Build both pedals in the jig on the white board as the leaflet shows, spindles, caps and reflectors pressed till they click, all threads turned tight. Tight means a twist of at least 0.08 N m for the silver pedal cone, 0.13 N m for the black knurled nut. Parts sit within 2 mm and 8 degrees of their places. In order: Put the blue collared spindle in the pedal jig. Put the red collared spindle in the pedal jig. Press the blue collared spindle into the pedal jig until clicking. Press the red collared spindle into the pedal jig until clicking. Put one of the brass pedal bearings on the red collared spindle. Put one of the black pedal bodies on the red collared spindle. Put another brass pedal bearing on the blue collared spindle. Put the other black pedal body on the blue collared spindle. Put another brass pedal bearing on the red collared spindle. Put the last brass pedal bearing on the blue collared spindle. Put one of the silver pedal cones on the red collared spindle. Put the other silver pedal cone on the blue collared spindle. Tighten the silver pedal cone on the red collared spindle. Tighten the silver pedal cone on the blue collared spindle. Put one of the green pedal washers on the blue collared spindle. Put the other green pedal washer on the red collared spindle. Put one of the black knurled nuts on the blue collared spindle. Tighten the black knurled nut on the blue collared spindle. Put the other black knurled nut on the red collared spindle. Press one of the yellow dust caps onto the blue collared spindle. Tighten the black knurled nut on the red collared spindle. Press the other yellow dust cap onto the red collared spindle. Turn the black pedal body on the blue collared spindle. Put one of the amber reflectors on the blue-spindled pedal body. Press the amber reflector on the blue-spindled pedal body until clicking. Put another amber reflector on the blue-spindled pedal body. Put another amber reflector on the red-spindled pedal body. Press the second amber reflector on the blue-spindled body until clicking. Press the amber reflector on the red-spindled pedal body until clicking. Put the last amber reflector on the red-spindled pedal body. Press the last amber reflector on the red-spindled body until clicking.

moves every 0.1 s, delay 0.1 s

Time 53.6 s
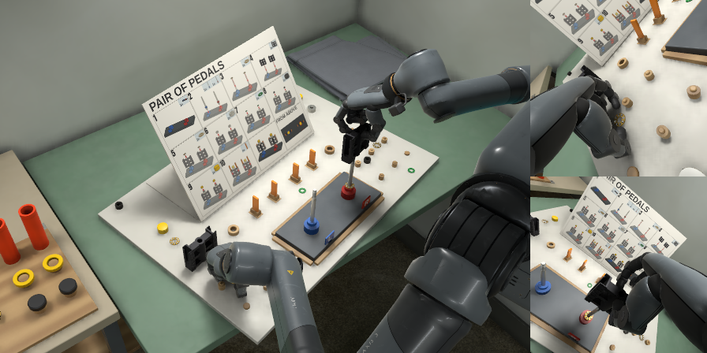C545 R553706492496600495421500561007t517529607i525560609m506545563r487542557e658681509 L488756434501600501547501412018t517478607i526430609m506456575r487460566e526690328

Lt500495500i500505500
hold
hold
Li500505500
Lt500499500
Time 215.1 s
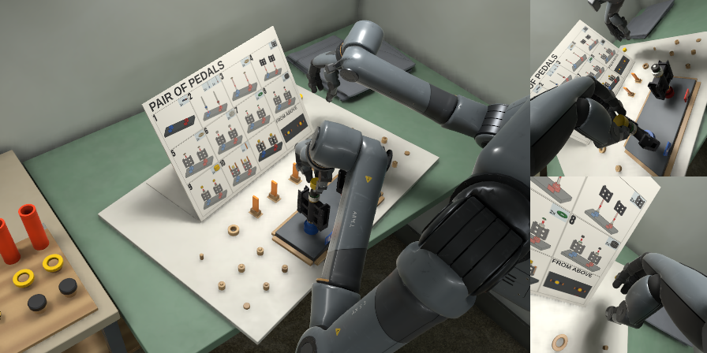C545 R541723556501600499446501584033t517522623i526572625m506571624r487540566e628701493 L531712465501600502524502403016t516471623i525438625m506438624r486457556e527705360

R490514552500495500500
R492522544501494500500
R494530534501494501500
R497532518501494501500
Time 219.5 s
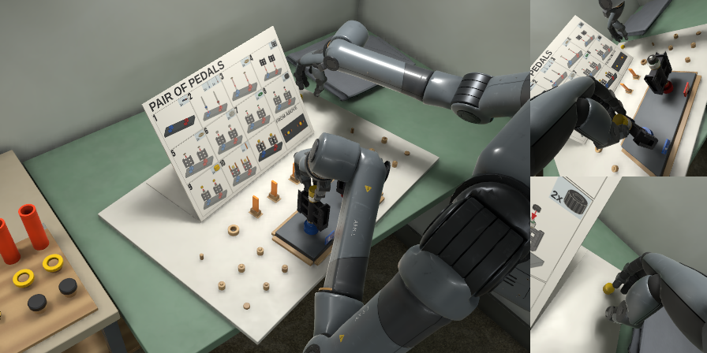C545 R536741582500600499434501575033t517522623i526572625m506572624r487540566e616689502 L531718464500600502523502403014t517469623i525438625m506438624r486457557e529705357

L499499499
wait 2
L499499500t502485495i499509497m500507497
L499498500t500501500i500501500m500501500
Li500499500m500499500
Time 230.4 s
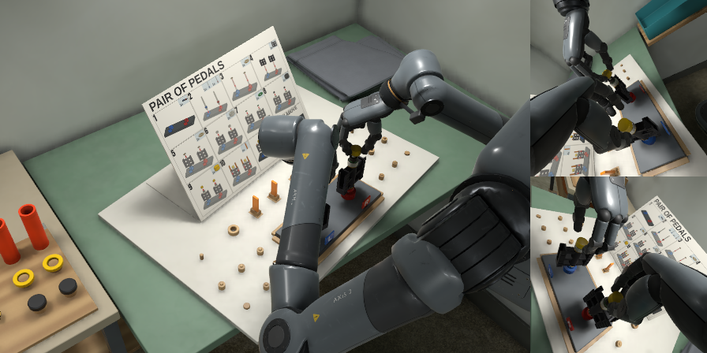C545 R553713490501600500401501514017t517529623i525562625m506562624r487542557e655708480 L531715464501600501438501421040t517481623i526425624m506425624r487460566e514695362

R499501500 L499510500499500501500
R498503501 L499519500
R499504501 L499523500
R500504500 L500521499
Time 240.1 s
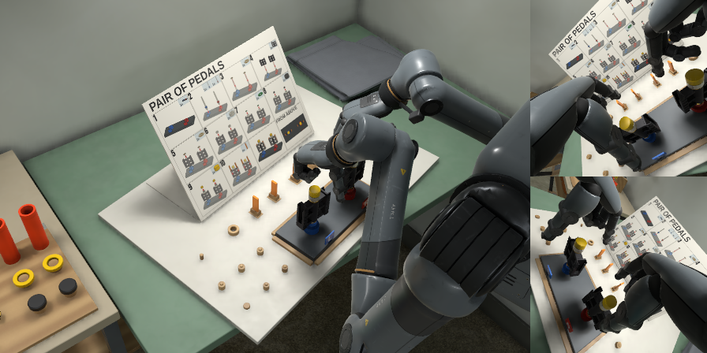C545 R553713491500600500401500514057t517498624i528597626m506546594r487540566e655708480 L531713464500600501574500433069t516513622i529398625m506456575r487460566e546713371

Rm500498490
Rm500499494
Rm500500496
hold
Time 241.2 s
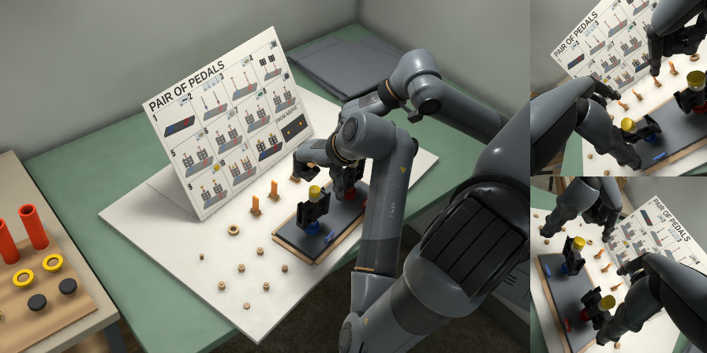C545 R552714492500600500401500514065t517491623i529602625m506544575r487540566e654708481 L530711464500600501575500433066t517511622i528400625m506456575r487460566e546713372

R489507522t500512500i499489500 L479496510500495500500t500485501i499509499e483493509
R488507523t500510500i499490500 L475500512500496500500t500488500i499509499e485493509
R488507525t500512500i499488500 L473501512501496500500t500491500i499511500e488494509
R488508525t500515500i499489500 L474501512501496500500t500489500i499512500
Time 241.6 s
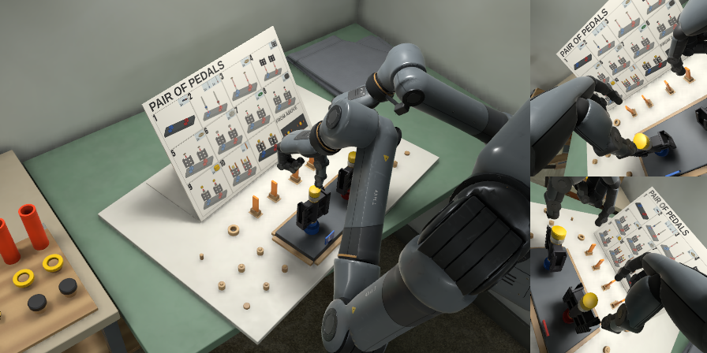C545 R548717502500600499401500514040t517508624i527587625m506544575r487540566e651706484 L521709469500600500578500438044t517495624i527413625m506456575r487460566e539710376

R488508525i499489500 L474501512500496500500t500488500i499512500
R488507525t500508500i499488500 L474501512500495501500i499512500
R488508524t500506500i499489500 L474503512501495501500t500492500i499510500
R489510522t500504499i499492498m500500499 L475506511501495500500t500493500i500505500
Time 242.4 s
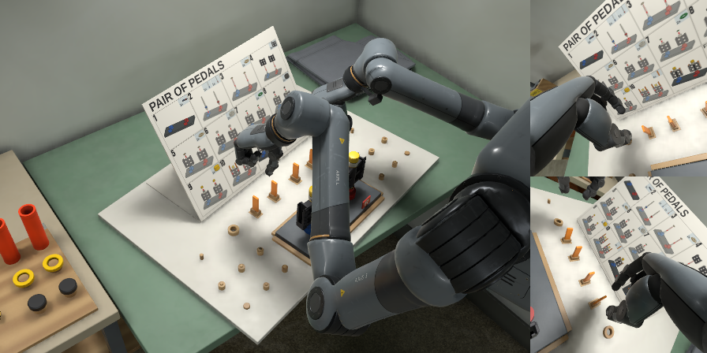C545 R539726520500600499401500514014t517524623i525566625m506544574r487540566e643704490 L500715479500600501586500450014t517477623i525436624m506456575r487460566e533706385

R501511500t500504500i500497499m500500501r500500499 L497523501500498500500t501486497i499510497m500500498r500500498
R500506499t500496502i501506502r500500501 L500522500500498500500t500498500i500501500m500500501r500500499
L500518500501498500500i501495502m500500501r500500501
R500501500t500497501 L500515500
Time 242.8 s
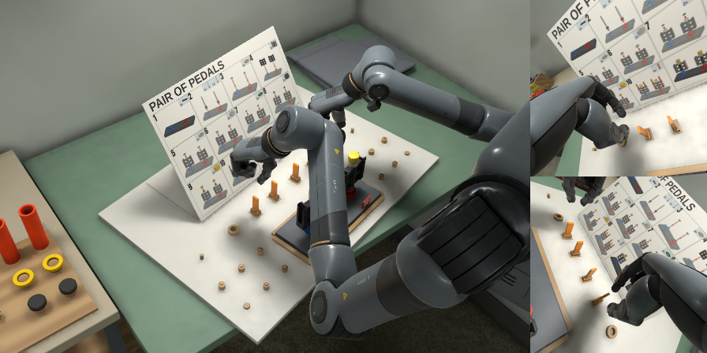C545 R539730520500600499401500514010t517527623i525564624m506544575r487540566e644704489 L499725480500600501588501453006t517470623i525439623m506456574r487460565e535707384

L500512500500499500500r500500501
Ri500501500
L500502500
hold
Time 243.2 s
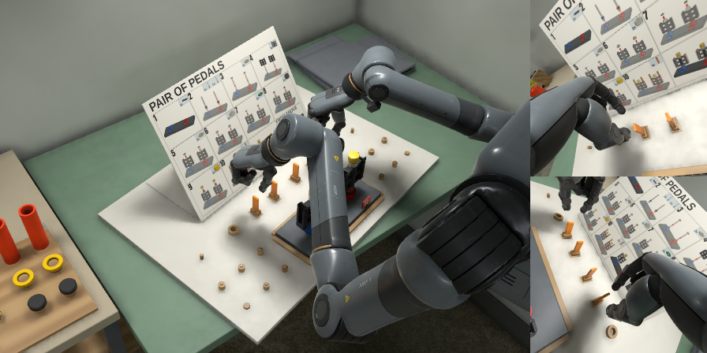C545 R539730520500600500401500514014t517525624i525567625m506544575r487540567e644704489 L499729480500600501589500454013t517474623i525433625m506456575r487460567e536708383

hold
L501509499500499500500
L501518499
L501522499501499501500e501502493
L500520499
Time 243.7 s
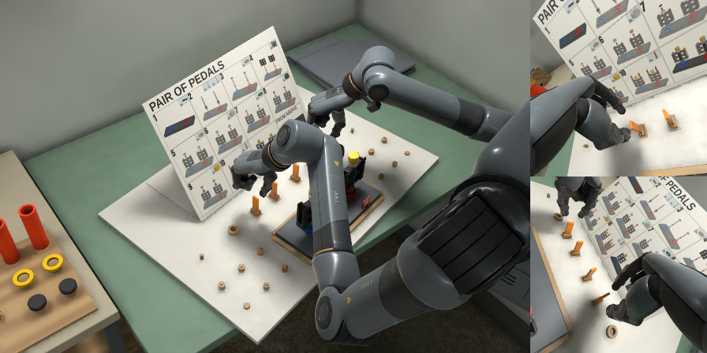C545 R539730520500600499401500514014t517525624i525567625m506544575r487540567e644704489 L499734480500600501589501455013t517474623i525433625m506456575r487460567e537708382

L499516499500500500500
L500511500
L500506500
hold
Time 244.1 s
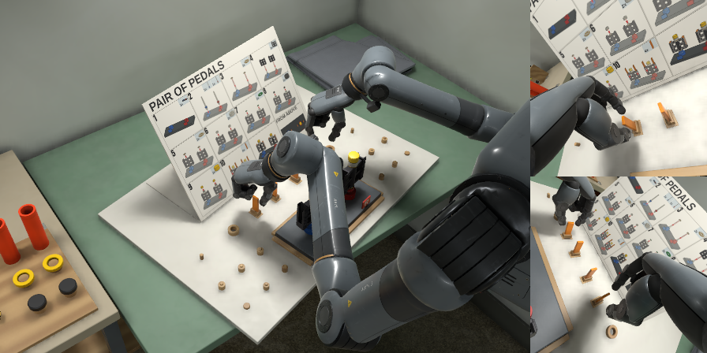C545 R539730520500600500401500514014t517525624i525567625m506544575r487540567e644704489 L499740480500600502589501455013t517474623i525433625m506456575r487460567e537709380

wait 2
Lt500495500i499506499
hold
Lt500495500i499506500
Lt500496500i500504500
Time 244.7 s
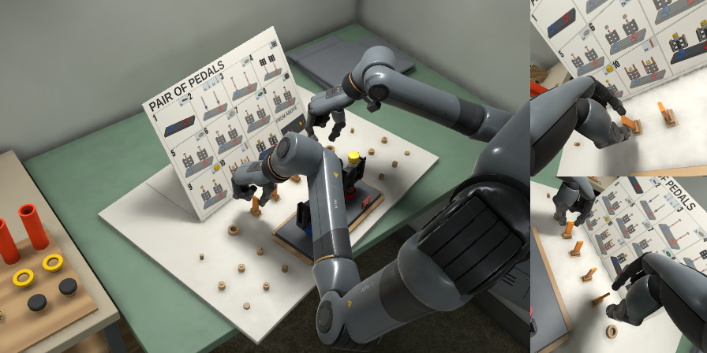C545 R539730520500600500401500514014t517525624i525567625m506544575r487540567e644704489 L499740480500600502589501455007t517471623i525438625m506456575r487460567e537709380

Lt500496500i500504500
Lt500499499i500502499
Lt501495499i500506498m500500498r500500498
Lt501493498i499508497m500500497r500500497
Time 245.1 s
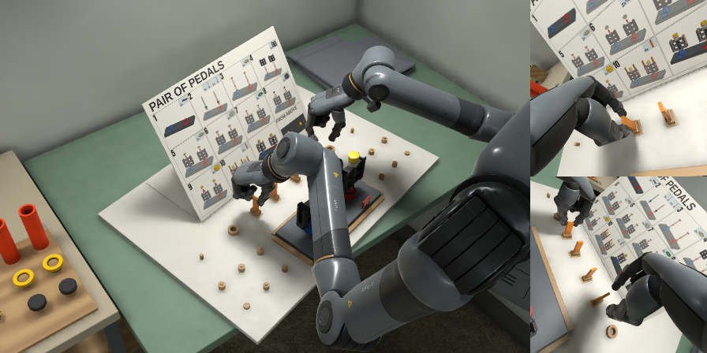C545 R539730520500600500401500514014t517525624i525567625m506544575r487540567e644704489 L499740480500600502589501455004t516469624i525440625m506456575r487460567e537709380

L501498500m500500497r500500497
L501494500t501492498m500500497r500500497
L500489500m500500497r500500497
L500484501m500500497r500500497
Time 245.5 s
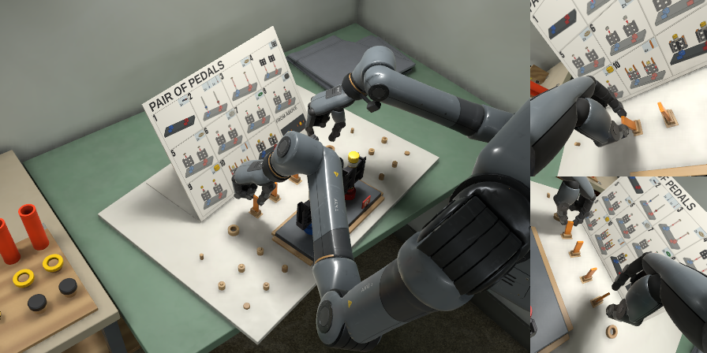C545 R539730520500600499401500514014t517525624i525567625m506544575r487540567e644704489 L499739480500600502589501455003t516468623i525441625m506456571r487460563e537709380

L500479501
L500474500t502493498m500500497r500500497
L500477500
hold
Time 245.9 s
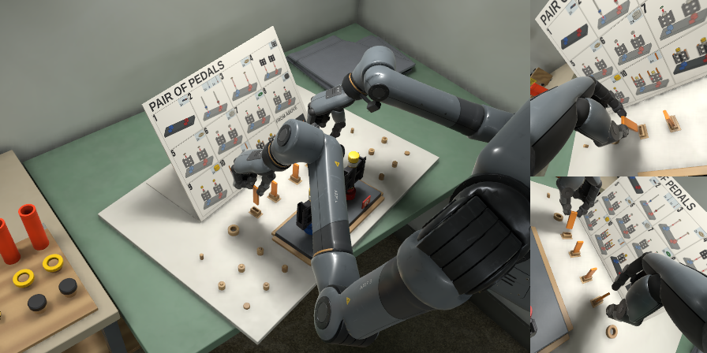C545 R539730520500600499401500514014t517525624i525567625m506544575r487540567e644704489 L499731480500600502589501455003t516468623i525441625m506456568r487460560e536708382

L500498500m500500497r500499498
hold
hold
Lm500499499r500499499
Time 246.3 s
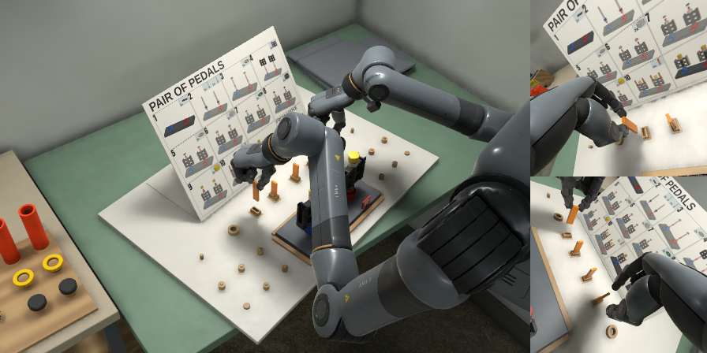C545 R539730520500600499401500514014t517525624i525567625m506544575r487540567e644704489 L499728480500600502589501455000t517466623i524444624m506456564r487459557e536707383

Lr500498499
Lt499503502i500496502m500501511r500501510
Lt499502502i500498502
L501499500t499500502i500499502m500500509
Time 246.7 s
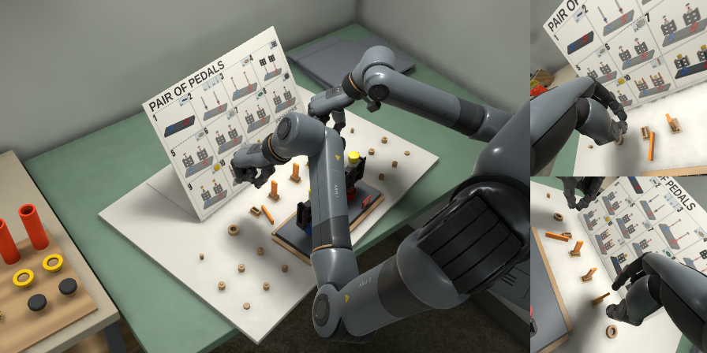C545 R539730520500600500401500514014t517525624i525567625m506544575r487540567e644704489 L499728480500600502589501455000t517462622i524447623m506456566r487458559e536707383

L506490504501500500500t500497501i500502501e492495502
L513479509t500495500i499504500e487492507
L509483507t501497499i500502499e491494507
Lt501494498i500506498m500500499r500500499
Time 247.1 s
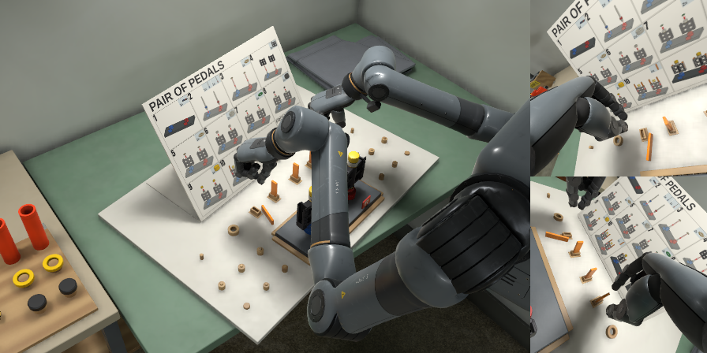C545 R539730520500600500401500514014t517525624i525567625m506544575r487540567e644704489 L501724482500600503589502455000t517461624i524447625m506456575r487459567e533706384

L500500500t501491497i499508497m500500497r500500497
L500501499500503501500t501493498i500507498
L502504497501511503500t500500499i500500499m500500499r500500499
L503506496501517504500t501508500i501492500m500500502r500500502
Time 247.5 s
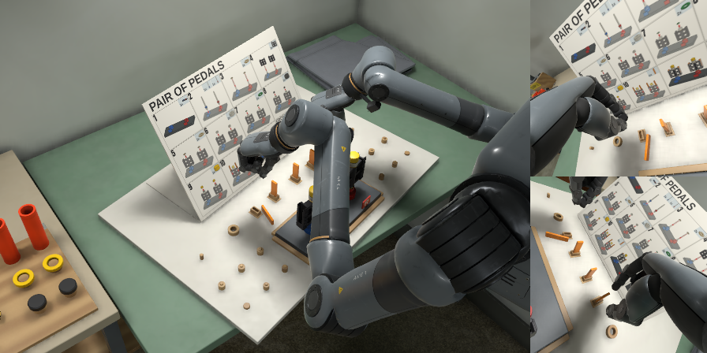C545 R539730520500600499401500514014t517525624i525567625m506544575r487540567e644704489 L502722482499600502589502454000t516459623i524449625m506456572r487459564e532705384

L503506496501518504500t500510500i501489500m500500503
L503506496501518504500t500509501i501491501
L503506496501518504500
L503506496501519504500
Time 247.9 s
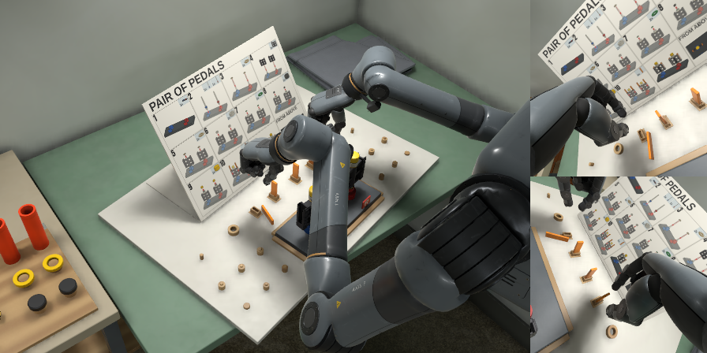C545 R539730520500600499401500514014t517525624i525567625m506544575r487540567e644704489 L504725481494600505573508433003t517468623i525439625m506456575r487459566e530706375

L503507495501519504500
L503506495501518504500e489494479
L503506495501518504500
R500500500 L503506496501518505500
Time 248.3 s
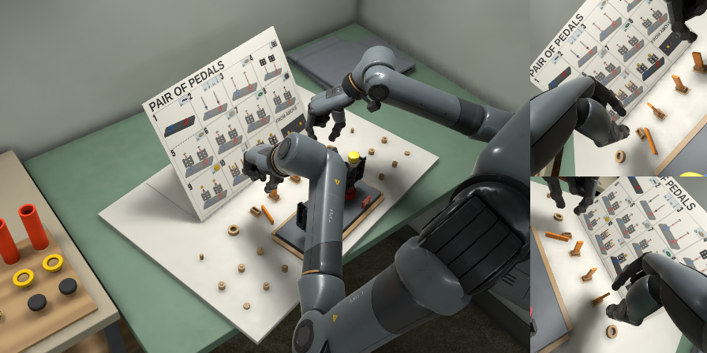C545 R539730520500600499401500514014t517525624i525567625m506544575r487540567e644705489 L505728479489599509551513415006t516470624i525438625m506456575r487459566e526704366

L503507496501518504500
L503506496501518504500
L502506495501518504500
L502506495501518504500
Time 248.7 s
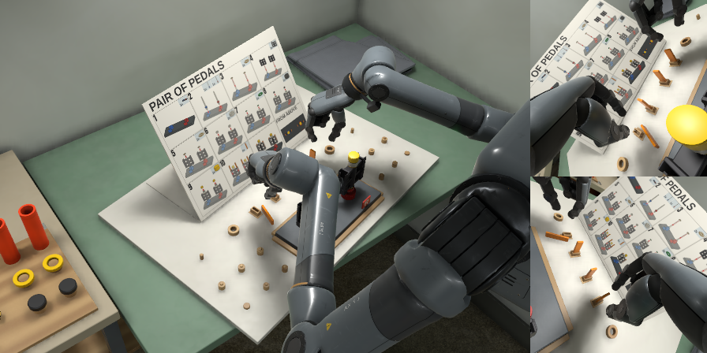C545 R539730520500600499401500514014t517525624i525567625m506544575r487540567e644705489 L506730477485598514525517405006t516470624i525438625m506456575r487459566e522701359

L502506496501519504500
L502506496501519504500
L502506496501518504500
L503506496501518504500
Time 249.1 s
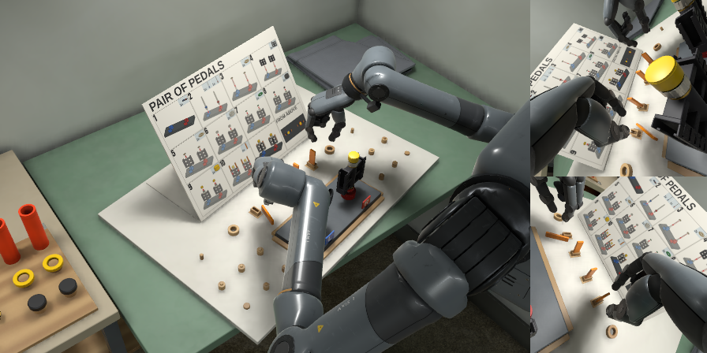C545 R539730520500600500401500514014t517525624i525567625m506544575r487540567e644705489 L507733476482596520497520402006t516470624i525438625m506456575r487459566e516695353

L503506496501518504500
L502506495500518504500
L502506495500518504500
L502506496501518504500
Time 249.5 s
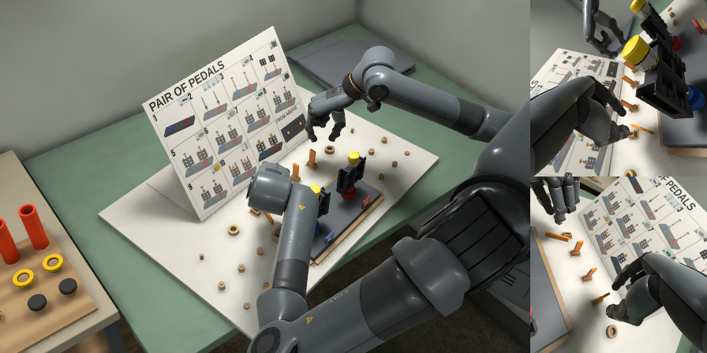C545 R539730520500600500401500514014t517525624i525567625m506544575r487540567e644705489 L508736474482595526469519407006t516470624i525438625m506456575r487459566e509686351

L502506496501518504500e482472504
L502506496501519504500
L501506495500519504500
L501505496500515503500
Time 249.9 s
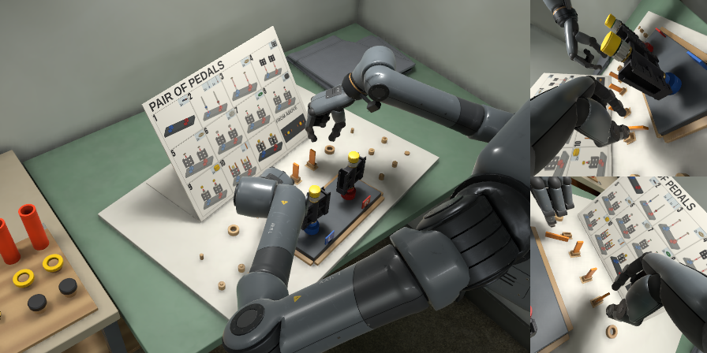C545 R539730520500600500401500514014t517525624i525567625m506544575r487540567e644704489 L510739472484593532444518419006t516470624i525438625m506456575r487459566e501675352

hold
L501500499500502500500
L501500500
hold
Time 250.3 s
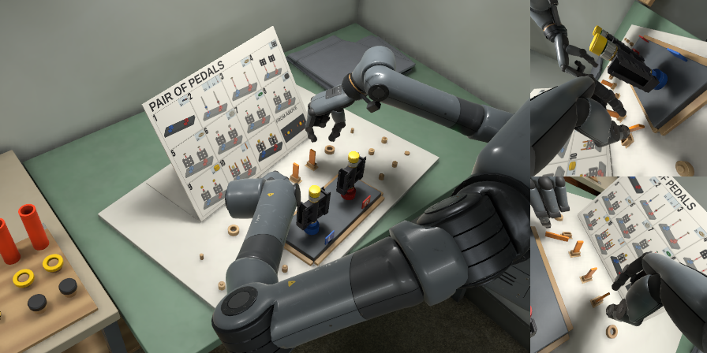C545 R539730520500600499401500514014t517525624i525567625m506544575r487540567e644704489 L510740471486593534433516428006t516470624i525438625m506456575r487459566e499670354

L500504501
L499512502500500501500
L499519502500501501500
L499520502
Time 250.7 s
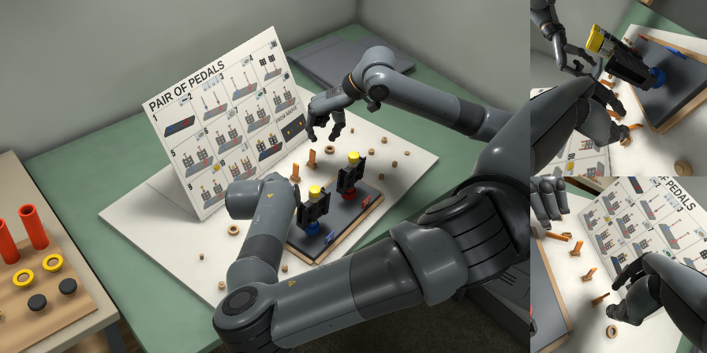C545 R539730520500600500401500514014t517525624i525567625m506544575r487540567e644704489 L510743472485593534433516428006t516470624i525438625m506456575r487459566e499671355

L499518502
L500514502
L499509501
L500504500
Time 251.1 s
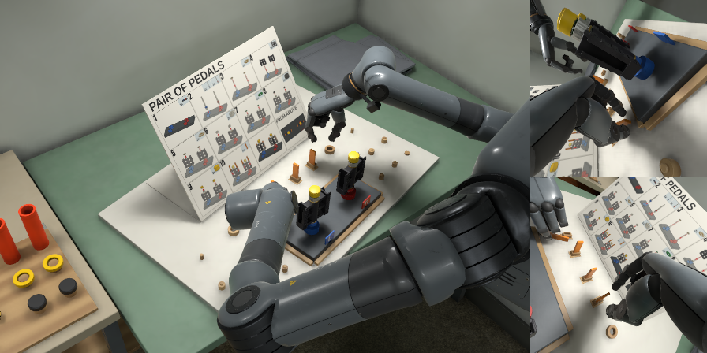C545 R539730520500600500401500514014t517525624i525567625m506544575r487540567e644704489 L509750473485593535432516428006t516470624i525438625m506456575r487459566e500675358

hold
hold
Lt501497500i500503500
Lt501495500i500505500
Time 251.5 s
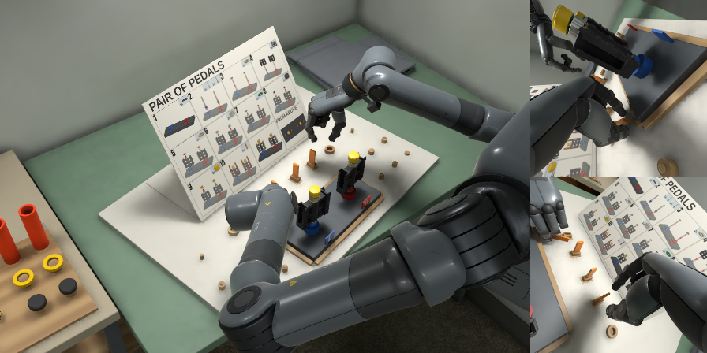C545 R539730520500600500401500514014t517525624i525567625m506544575r487540567e644704489 L509751473485593535432516428006t516469624i525438625m506456575r487459566e501675358

Lt501495500i500506500
Lt501494500i500506500
Lt501494500i500506500
Lt501493499i500506499
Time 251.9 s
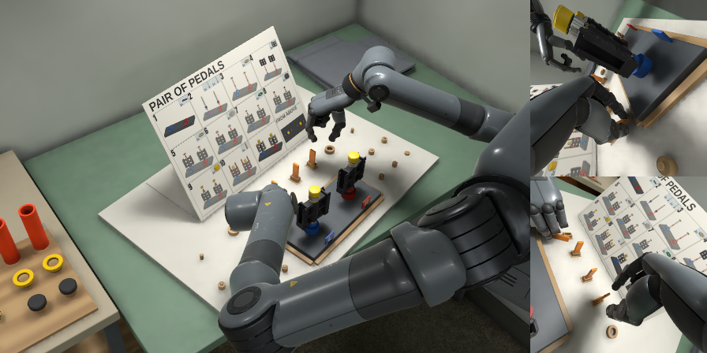C545 R539730520500600500401500514014t517525624i525567625m506544575r487540567e644704489 L509751473485593534432515428000t516467624i524445625m506456575r487459566e501675358

L501502501t501492499
L501500501t501495499i500504499
L501497501t502492497i500507497m500500498r500500499
L500493501i499509496m500500497r500500497
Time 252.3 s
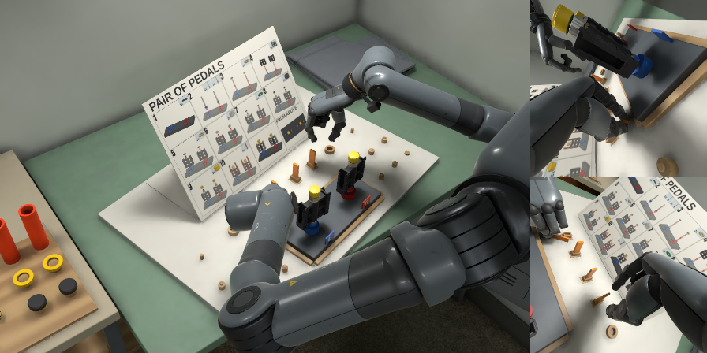C545 R539730520500600500401500514014t517525624i525567625m506544575r487540567e644704489 L509751473485593534432515428000t516463624i524447626m506456575r487459566e501675358

L500489500t501495499i499506498m500500497
L501487500t501496499m500500497r500500497
L500485500m500500497r500500497
L499482500m500500497
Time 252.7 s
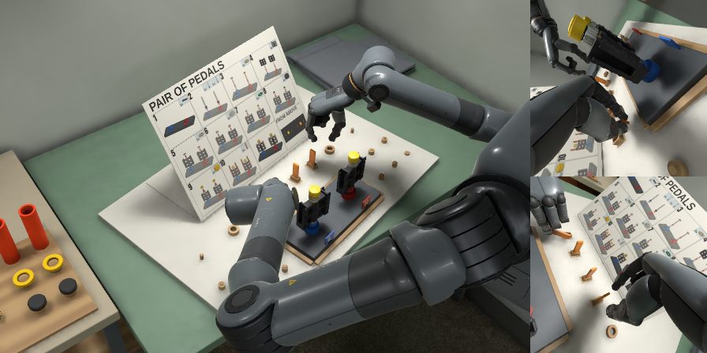C545 R539730520500600500401500514014t517525624i525567625m506544575r487540567e644704489 L510746473485593534432516428000t516463624i524448625m506456571r487459563e500674357

L500481500
L500487500
hold
hold
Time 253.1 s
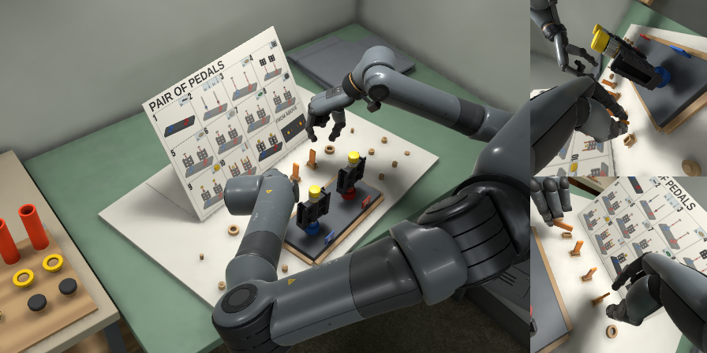C545 R539730520500600500401500514014t517525624i525567625m506544575r487540567e644704489 L509740473485593534432516428000t516464624i524448625m506456569r487459561e499671356

hold
R510493496500495500500 L500488501494498496500
R520485492500490500500 L499475502488496491500
R527480490500487500500 L499469503486495489500
R529479490500486500500 L502470502486495489500
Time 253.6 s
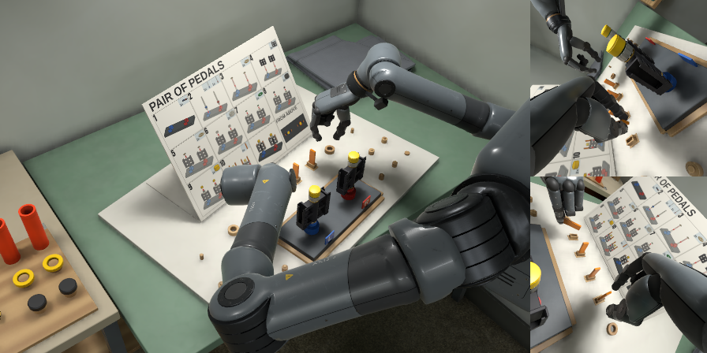C545 R543727518500600500400500507014t517525624i525567625m506544575r487540567e647704490 L509735473490596526435513425000t516464624i524448625m506456569r487459561e497668358

R528480490500486500500 L506471502486495490500e492481516
R525481491499487500500 L509474502486495490500e494485516
R521484492499489500500 L509481502486495489500e496490518
R517488494500491499500 L509487502486496489500
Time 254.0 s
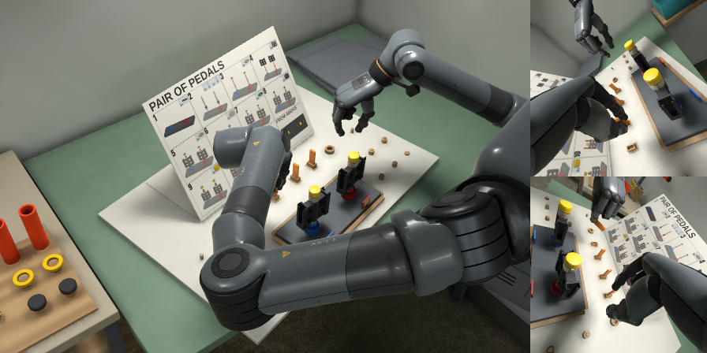C545 R554718514499600500401499487014t517525624i525567625m506544575r487540567e657700491 L511724473503600505442506419000t516464624i524448625m506456569r487459561e494661364

R509493497500495499500 L508491502485496490500
R503498499 L509492502485495490500
L510492502486495489500
L510492502486495489500
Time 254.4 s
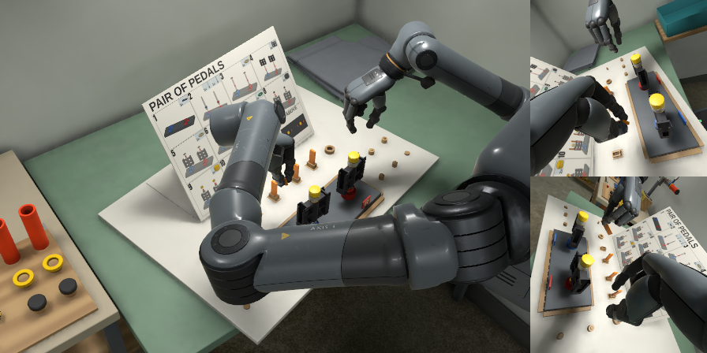C545 R559715512500600500402500479014t517525624i525567625m506544575r487540567e660699492 L516719473519597483448495415000t516464624i524448625m506456569r487459561e494659373

L511492501486495490500
L513492502486495490500
L514493502486495490500
L513494501486496490500
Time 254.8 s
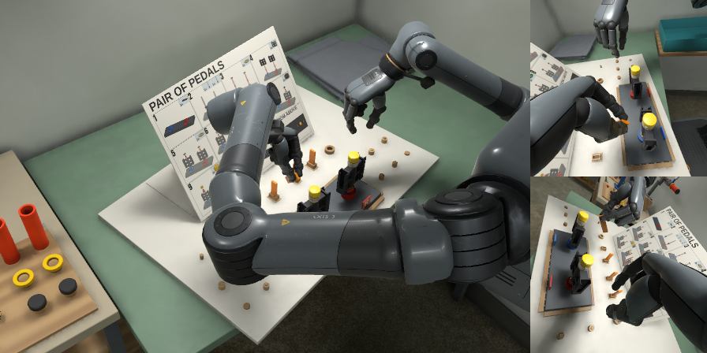C545 R559715512500600500402500479014t517525624i525567625m506544575r487540567e660699492 L521715473535587465453484413000t516464624i524448625m506456569r487459561e494658381

L513494501486496489500
L514494501487495489500
L514493501487495490500e503499513
L513494501486495490500e504500513
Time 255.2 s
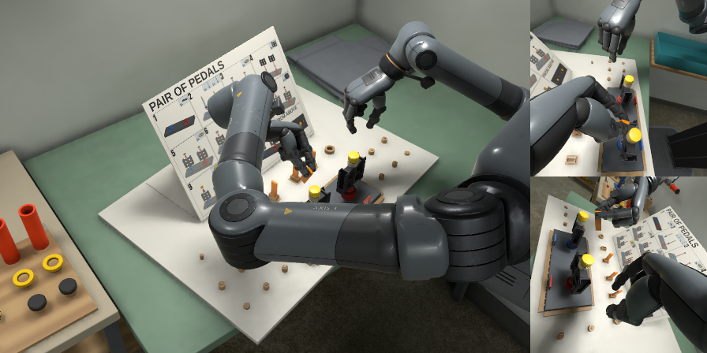C545 R559715512500600500402500479014t517525624i525567625m506544575r487540567e660699492 L528712473550572451455473415000t516464624i524448625m506456569r487459561e496659387

L512496501486495490500e505503513
R500500500 L509499500486495490500t503495499e505504512
L507505500486495490500
L506510501488496490500
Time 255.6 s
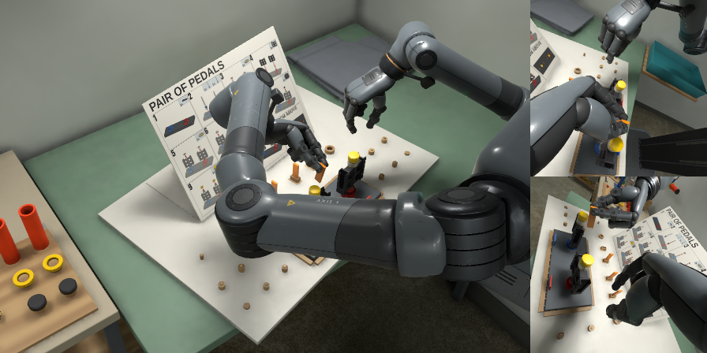C545 R559715512500600500402500479014t517525624i525567625m506544575r487540567e660699492 L533710472563552442457461418000t516464624i524448625m506456569r487459561e498660393

L504509500493497494500
L501503500497499498500
hold
hold
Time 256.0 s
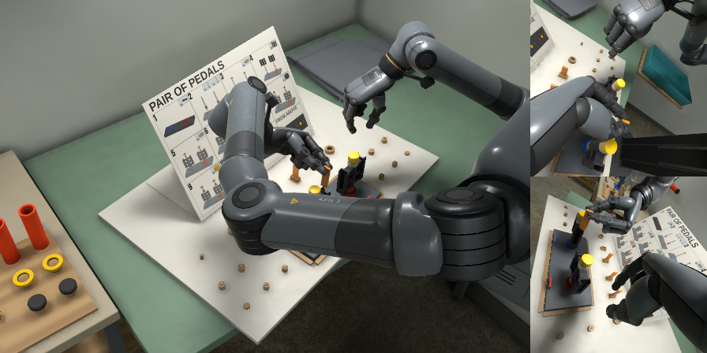C545 R559715512500600500402500479014t517525624i525567625m506544575r487540567e660699492 L535712472570538439457455422000t517464624i524448625m506456569r487459561e500663396

L502503499503506497500
L503505498505511495500
L503504499504509496500
hold
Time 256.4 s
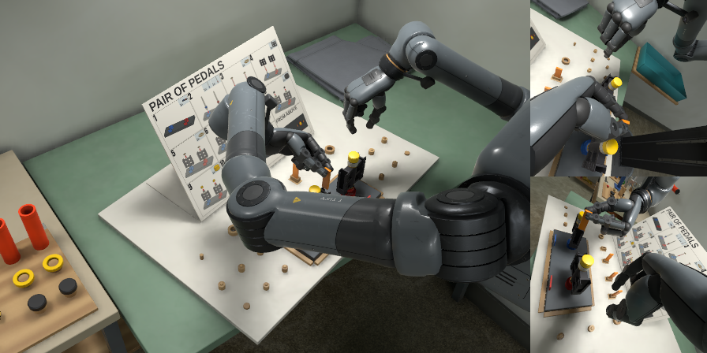C545 R559715512500600500402500479014t517525624i525567625m506544575r487540567e660699492 L536713472566538435449460424000t517464624i524448625m506456569r487459561e502665399

L500500500
hold
hold
L500500500
